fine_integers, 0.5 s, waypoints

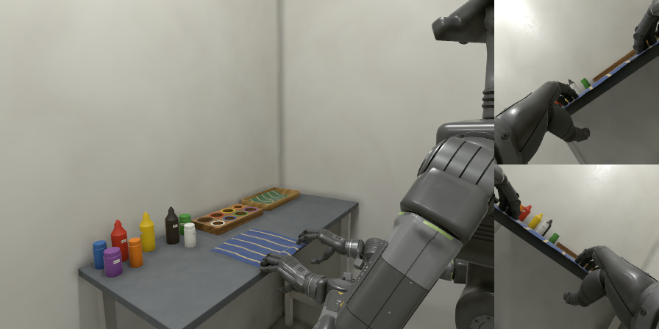R 493 -91 -22, 76 21 -61, 59 16 79, 66, tips 15 9 124, 21 90 125, 4 90 125, -13 86 121, -28 87 109. L 470 113 -23, 79 -1 -61, -61 1 -79, 68, tips 15 -7 125, 21 -90 125, 4 -90 125, -13 -87 122, -27 -84 111. Base. Camera -66 754 448, 70 -70 -16, -71 -70 -3
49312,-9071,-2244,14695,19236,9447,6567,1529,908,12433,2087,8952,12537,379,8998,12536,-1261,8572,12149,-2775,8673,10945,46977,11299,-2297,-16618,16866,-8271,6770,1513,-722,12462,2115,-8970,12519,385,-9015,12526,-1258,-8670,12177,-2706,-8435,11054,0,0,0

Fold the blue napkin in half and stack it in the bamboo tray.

49312,-9071,-1644,14649,19123,9609,5508,1439,1334,12433,2085,8199,12536,377,8343,12528,-1260,8085,12149,-2778,8285,10945,46977,11299,-1897,-16552,16768,-8405,5313,1463,-1402,12460,2112,-8102,12522,390,-8249,12527,-1253,-8016,12178,-2777,-8446,10887,59,-41,-3
